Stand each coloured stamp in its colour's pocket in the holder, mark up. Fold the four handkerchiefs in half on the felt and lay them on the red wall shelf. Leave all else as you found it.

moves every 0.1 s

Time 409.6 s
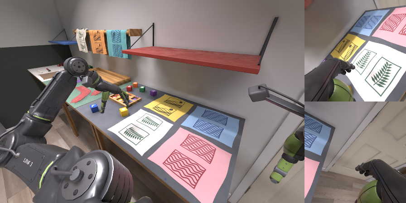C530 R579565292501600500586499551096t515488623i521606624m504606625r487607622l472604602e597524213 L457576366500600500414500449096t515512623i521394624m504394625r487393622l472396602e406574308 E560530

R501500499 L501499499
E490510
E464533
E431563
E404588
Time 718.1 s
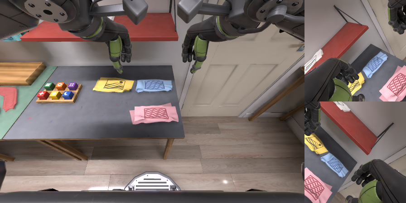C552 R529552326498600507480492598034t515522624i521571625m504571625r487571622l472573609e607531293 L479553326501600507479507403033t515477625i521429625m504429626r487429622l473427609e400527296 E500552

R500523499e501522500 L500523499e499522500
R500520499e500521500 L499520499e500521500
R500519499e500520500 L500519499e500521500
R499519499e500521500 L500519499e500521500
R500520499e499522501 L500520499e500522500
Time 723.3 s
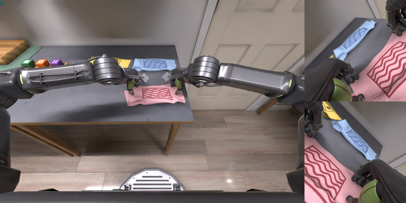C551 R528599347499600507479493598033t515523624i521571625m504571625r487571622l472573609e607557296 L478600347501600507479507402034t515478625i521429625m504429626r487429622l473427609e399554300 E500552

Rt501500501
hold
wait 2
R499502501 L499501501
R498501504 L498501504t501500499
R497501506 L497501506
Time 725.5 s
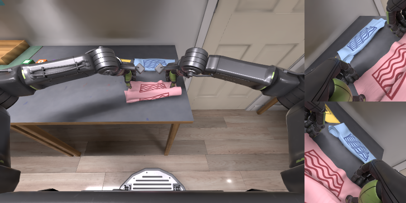C551 R523599357499600507479493598033t515523625i521571625m504571625r487571622l472573609e600557301 L474600358502600506479506402035t516479625i521429625m504429626r487429622l473427609e398555300 E500552

hold
Lt497497499
Lt498497499
hold
hold
R500499500 L499499500
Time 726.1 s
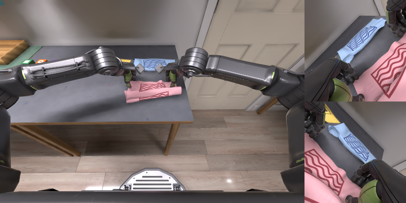C551 R523599357499600507479493598033t515523625i521571625m504571625r487571622l472573609e600557301 L474600357501600506479506402033t514477624i521429625m504429626r487429622l473427609e398555300 E500552

R500497500t500500499 L499498500t499498500
R500493500 L500495499
R500489500t500499500i500501500m500501500r500501500l500501500 L501492498
R500485500 L500490498t501501500
R500484500t500498501i500502500m500502500r500502500l500502500 L500489497500499500500t501502500
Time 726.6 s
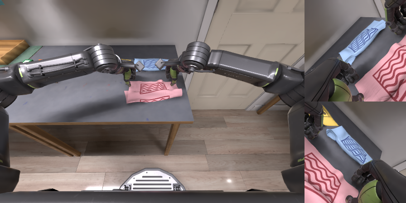C552 R523594357499600507479493597034t515522624i521572625m504572625r487572622l472574609e600555301 L474597357501600507479507402032t514476624i521429625m504429626r487429622l473427609e398554299 E500552

R501484498t500498500 L501488494
R502485495499499500500t500496500i500503500m500503500r500503500l500504500 L502488490500499500500
R503487490499498500500 L501489486500498500500
R504489487499497500500t500496500i500504500m500504500r500504500l500504500 L502491482499497500500
R504492485 L503494480499497500500
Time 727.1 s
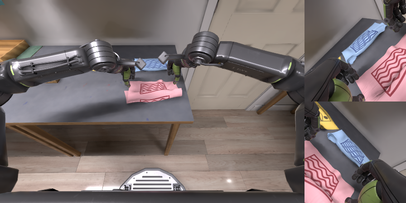C552 R524587353498600506476494597043t515518624i521576625m504576625r487576622l472579610e602552300 L475592350501600506483506402033t514477624i521429625m504429626r487429622l473427609e398551299 E500552

R504495484499498500500t500496500i500504500m500504500r500504500l500503500 L503497479499497501500
R503498484499497500500 L502500479499497501500e500496500
R503500485499497499500t500497500i500503500m500502500r500503500l500503500 L503502479499497500500
R502501487499498499500m500501500 L502503481499497500500
R501500489499498500500m500501500 L502502484499498500500
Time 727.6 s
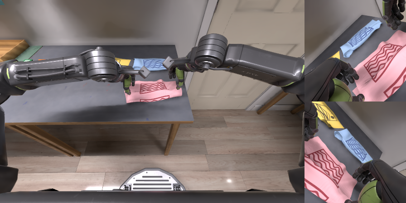C552 R526587345499600504472496596051t515514624i521580625m504580625r487580622l472582610e606551297 L476592340500600505489505401033t514477624i521429625m504429626r487429622l473427609e398550299 E500552

R501500492 L501501488499498500500
R500500494 L501501492
hold
hold
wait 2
R500500498 L500499498
